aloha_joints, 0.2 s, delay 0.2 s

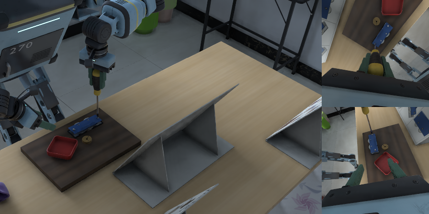R joints 129 65 -106 116 125 -50 -55, 453 -179 925, 0 70 -71, 100 0 0, 70. L joints 135 20 -93 103 -76 88 13, 453 36 979, 0 -1 -100, -93 -36 0, 29. Torso joints 370. Base. Camera 1439 -730 1895, -52 58 -63, 70 71 8
[2.358, 0.352, -1.627, 1.797, -1.319, 1.543, 0.232, 0.26, 2.251, 1.133, -1.852, 2.030, 2.186, -0.870, -0.953, 0.63, 0.370, 0.000, 0.000, 0.000]

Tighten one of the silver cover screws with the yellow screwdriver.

[2.422, 0.344, -1.698, 1.797, -1.275, 1.488, 1.128, 0.00, 2.252, 1.133, -1.852, 2.030, 2.186, -0.871, -0.952, 0.63, 0.370, 0.000, 0.000, 0.000]
